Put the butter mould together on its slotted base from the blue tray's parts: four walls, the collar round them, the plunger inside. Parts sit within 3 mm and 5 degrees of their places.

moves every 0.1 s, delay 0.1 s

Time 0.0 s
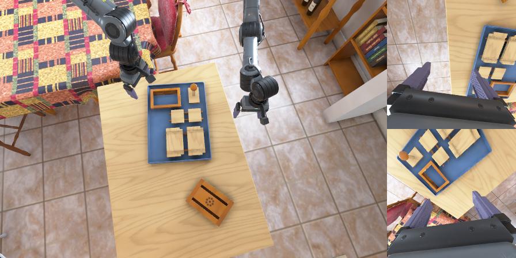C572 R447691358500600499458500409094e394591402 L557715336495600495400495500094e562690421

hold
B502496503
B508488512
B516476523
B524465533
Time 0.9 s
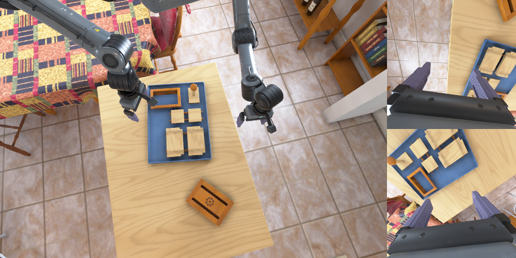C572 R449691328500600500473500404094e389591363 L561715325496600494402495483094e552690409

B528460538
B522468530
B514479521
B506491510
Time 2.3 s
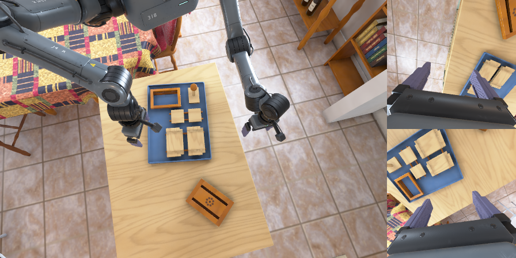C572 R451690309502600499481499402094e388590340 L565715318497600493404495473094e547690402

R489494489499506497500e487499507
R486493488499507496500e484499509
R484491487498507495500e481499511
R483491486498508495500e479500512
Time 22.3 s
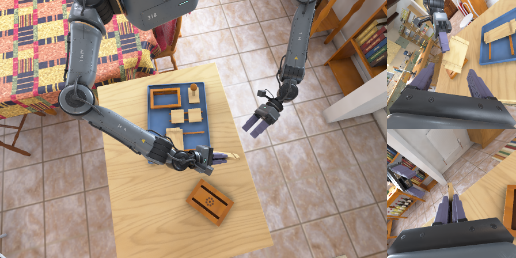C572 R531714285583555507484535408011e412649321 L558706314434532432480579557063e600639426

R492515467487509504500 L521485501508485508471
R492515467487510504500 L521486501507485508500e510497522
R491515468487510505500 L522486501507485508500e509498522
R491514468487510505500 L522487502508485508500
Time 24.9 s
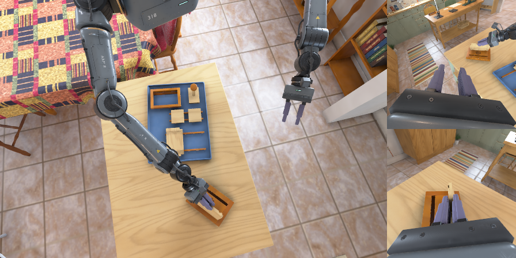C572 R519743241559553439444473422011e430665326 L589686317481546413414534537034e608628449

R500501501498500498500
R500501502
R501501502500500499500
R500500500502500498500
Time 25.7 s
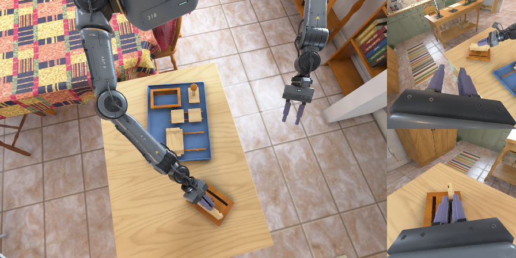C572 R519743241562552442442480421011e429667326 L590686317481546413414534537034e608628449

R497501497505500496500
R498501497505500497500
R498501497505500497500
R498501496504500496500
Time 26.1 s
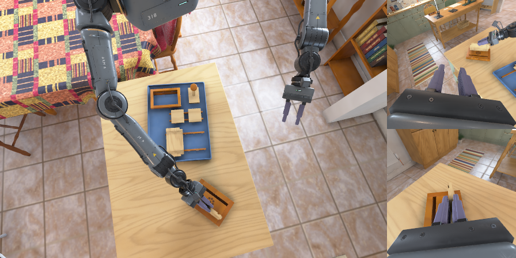C572 R517744239565553446441490420011e430668327 L590686317481546413414534537034e608628449

R497501496504500496500
R497502496504501497500
R497502496503501498500
R498502498502500499500
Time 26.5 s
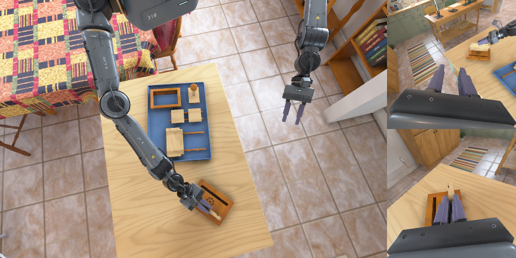C572 R516745238568553449441498419011e432670328 L590686317481546413414534537034e608628449

R498501499
hold
hold
R499501500500500500513
hold
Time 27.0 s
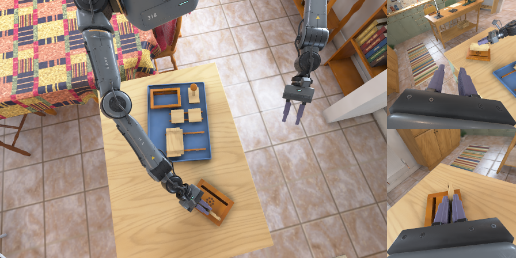C572 R516745237569553450441500419011e432670328 L590686317481546413414534537034e608628449

hold
hold
R500501500
hold
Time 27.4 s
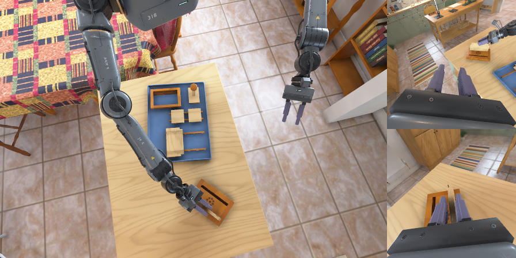C572 R516745237568553450441500419024e432670328 L589686317481546413414534537034e608628449

hold
hold
R499492501
R497484502
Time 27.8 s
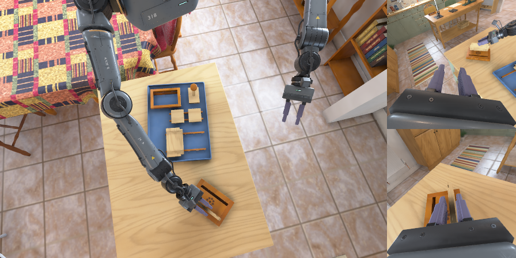C572 R516745237569553450441500419024e431669328 L590686317481546413414534537034e608628449

R495479501
R496480503
R498483503
R498487502
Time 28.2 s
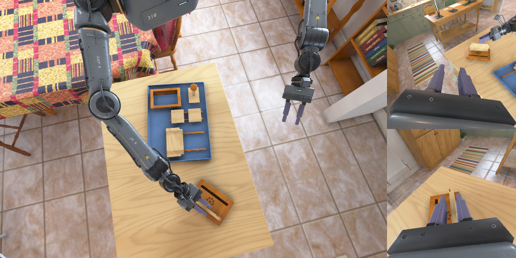C572 R514736238568553450441500419024e422663324 L590686317481546413414534537034e608628449

R499494501
R500498500
hold
hold
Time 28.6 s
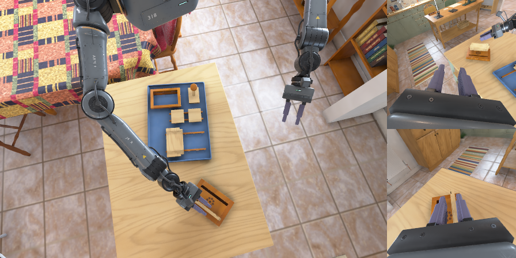C572 R514734239568553450441500419024e421661324 L590686317481546413414534537034e608628449

hold
B500502495
B499503487
B498505478
B498507469
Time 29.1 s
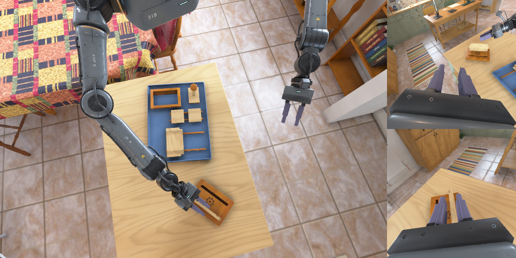C572 R509734238567553448439500421024e417661326 L587686314479546414415534539034e609628444

B498509460
B498511452
B497512446
B497513440
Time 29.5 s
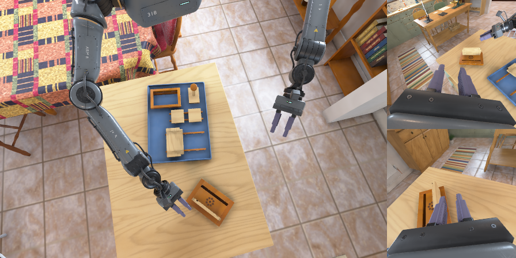C572 R485734237560553440429500430024e405661337 L572686302468546417421534550034e611628427

B497515434
B497516429
B496517425
B496518422
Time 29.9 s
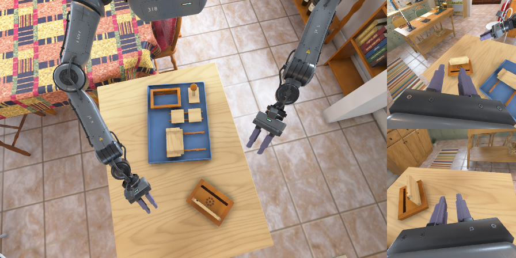C572 R448734242546553429416500446024e389661357 L546686287451546426433534566034e610628401

B496518420
B497518420
B497518420
R500500500 B497518422
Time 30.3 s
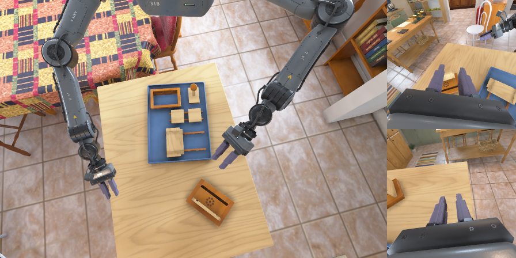C572 R405734257527553420405500468024e377661384 L512686278435546440451534580034e601628372

B496517425
B496516428
B497515433
B497514438
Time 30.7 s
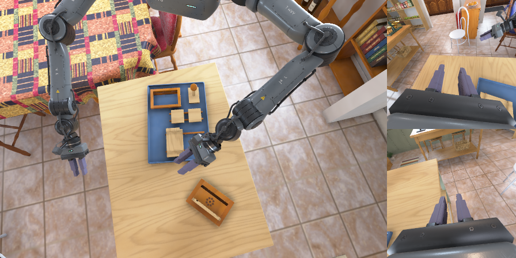C572 R370734281508553415400500490024e371661410 L479686276423546457470534589034e588628348

B497512444
B498511451
B498509460
B498507468
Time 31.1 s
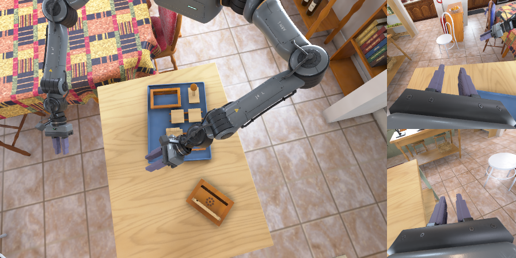C572 R349734302494553415400500507024e371661428 L455686280417546470485534593034e576628334

B499505476
B499503485
hold
hold
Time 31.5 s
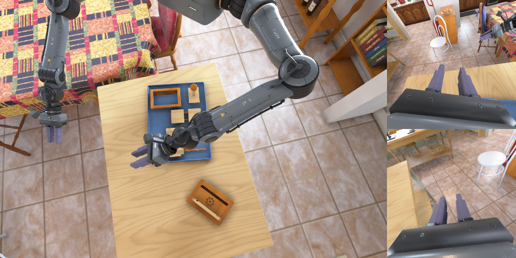C572 R342734311489553416401500513024e372661434 L446686282415546475491534594034e571628330

hold
hold
hold
R512501502500499500540 L505501501502497501500
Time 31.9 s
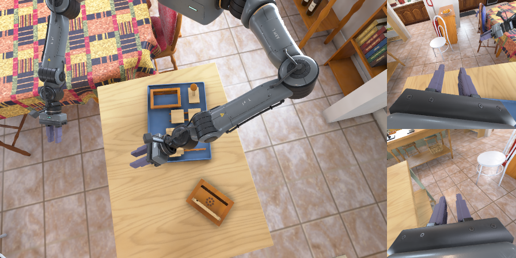C572 R342734311489553416401500513024e372661434 L447686282415546475491534594034e571628330

R525503504500499500540 L511501503505494502500
R538506507501499500540 L517502505508492503500
R547506508501498500540 L521502505510490504500
R551506508500497500540 L523503505511488505500
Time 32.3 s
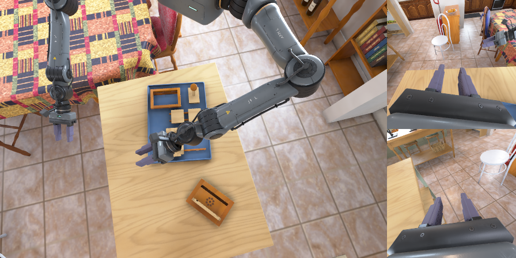C572 R358735314491553416401500511058e369661438 L454686284416546470478523595034e579630332

R552507509500498500536 L523503506511488505500
R553507508501498500500 L523502506511488505500
R553507508501497500500 L523502506511488504500
R552507508 L524504506511488504500
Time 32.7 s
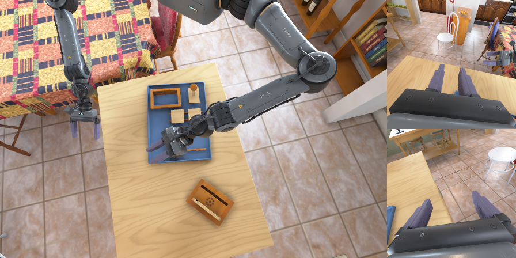C572 R378738317493554416400499508094e368662440 L463687286419545463462507592034e586632336

R552507508500498499500e504505496 L524504506512488505500
R553506508501497499500e506505492 L524503506512488505500
R553506508501497500500e507507492 L523503506511488504500
R552507509e509509490 L523504506511488504500
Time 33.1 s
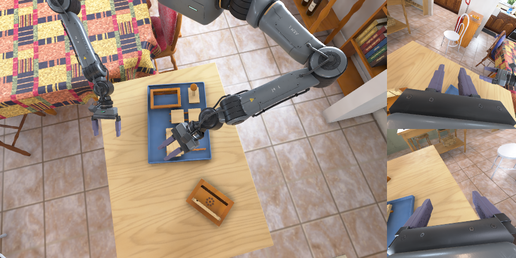C572 R404741322497555417400500504094e371665437 L475689289424547455443486581034e597635343

R553507509501498500500 L524503506511488505500
R552506508501497500500 L524503506511488505500
R552507508 L524504506511488504500
R552507509500498500500 L524504506511488504500
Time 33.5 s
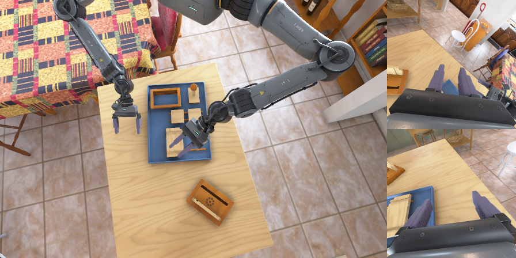C572 R427744326499556417400500501094e376670432 L485691292429550450431469565034e605637350

R553506508500497500500 L524503506511488504500
R552507508501497500500 L523504507512488504500
R553506509 L524504506511487505500
R552506509501498500500 L523504506511488505500
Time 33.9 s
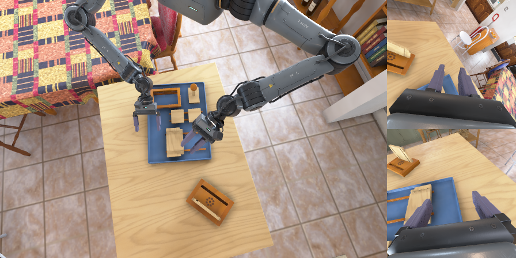C572 R450747329502557418400500497094e385676425 L496692295436554446423454545034e611638357

R550506508501497500500 L522504507511489504500
R542505507 L519503505509490503500
R536504506500499500500 L516503504507492503500
R527504505500499500500 L512502503506494502500
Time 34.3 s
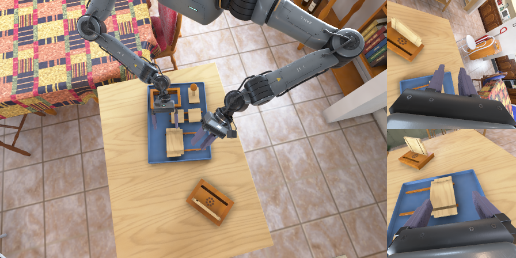C572 R470749333504557418400500494094e396681419 L505694297441558444421444526034e616640363

R519503503 L509501503504496501500
R509501501500499500500 L504500502502498501500
hold
R500500500
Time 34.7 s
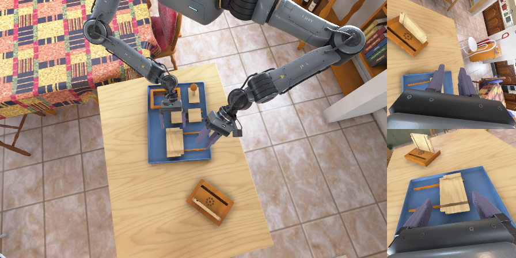C572 R475750334505557418400500493094e399682418 L507694298442559444421442520034e617640365

hold
R500501500
R500509496
R500517492
R501522491
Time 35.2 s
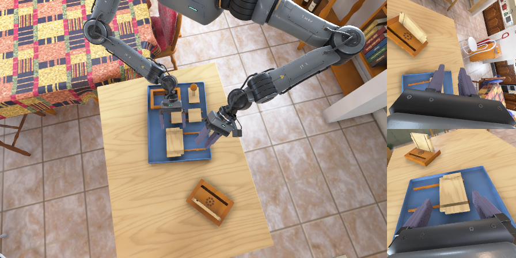C572 R475753332505557418400500493094e401684417 L507694298442560444421442520034e617640365

R500523493
R500520496
R499514499
R499507500
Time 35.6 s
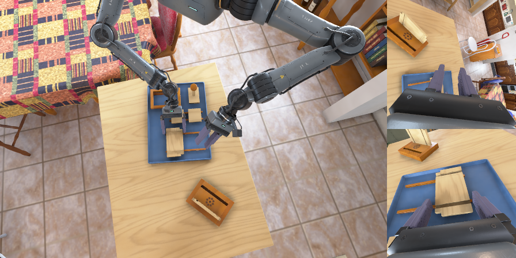C572 R475762330506557418400500493094e406687417 L507694298442560444421442520034e617640365

R500502500
hold
R500500500500500500460
R500500500500500500460
R500500500500500500460
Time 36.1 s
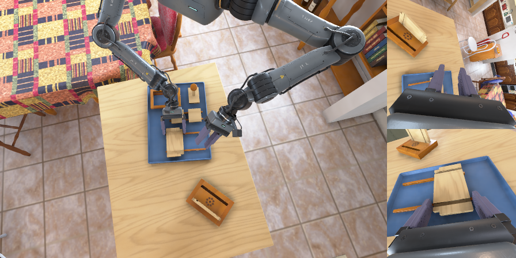C572 R475763330506557418400500493094e406687417 L507694298442560444421442520034e617640365

hold
R500500500500500500460
R500500500500500500490
R500500500500500500490
R500500500500500500490
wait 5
R500490500 L502503501501496502500
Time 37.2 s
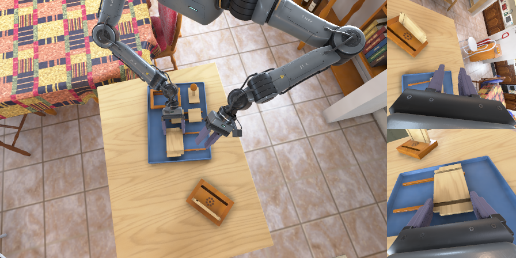C572 R475763330506557418400500493085e406687417 L507694298442560444421442520034e617640365

R500479499 L503506503501492503500
R502470496501499497500 L504508505501489505500
R506467492503496494500 L505510505502486507500
R511469485504493491500 L505512507503485508500
